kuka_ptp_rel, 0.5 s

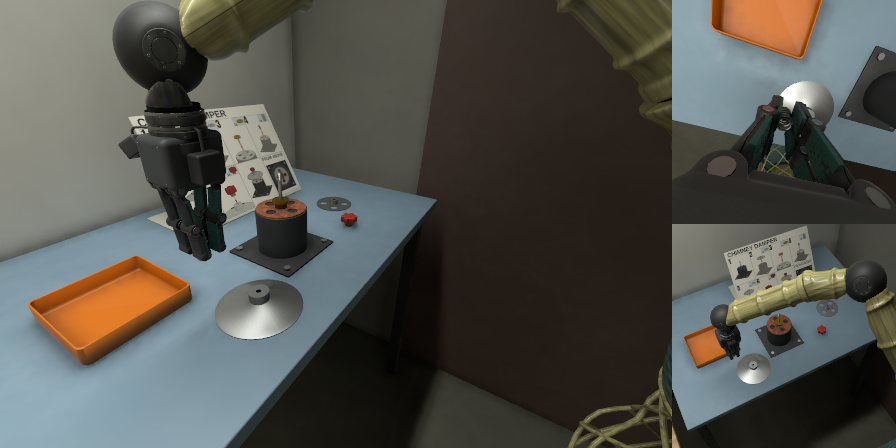R joints 132 10 34 87 143 59 60, 817 -47 155, 0 -1 -100, -36 -93 1, 15. Torso joints 559. Camera 570 289 375, 15 -88 -45, -98 -18 3

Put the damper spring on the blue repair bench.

PTP_REL {A1 -8.30, A2 -5.30, A3 2.43, A4 -3.63, A5 -3.75, A6 -3.98, A7 5.88}
GRIP(0.5)
